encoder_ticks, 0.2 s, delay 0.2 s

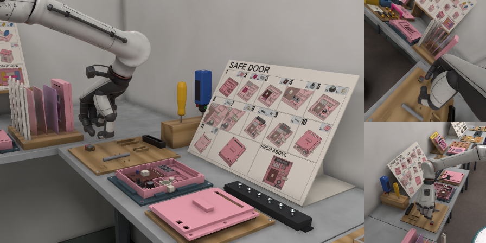R joints 45 25 86 13 88 -127, 550 -296 44, -2 2 -100, 72 70 0, 12, tips 24 43 155, 24 91 157, 9 62 106, -14 57 94, -30 56 85. Torso joints 285. Base. Camera -509 -517 362, 97 -2 -25, -2 -100 1
2555,2328,3025,2192,3053,606,12,24,43,155,24,91,157,9,62,106,-14,57,94,-30,56,85,285,0,0,2048

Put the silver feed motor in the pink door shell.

2526,2332,3023,2212,3022,623,12,24,43,154,24,91,157,8,62,105,-14,57,94,-30,56,84,285,0,0,2048
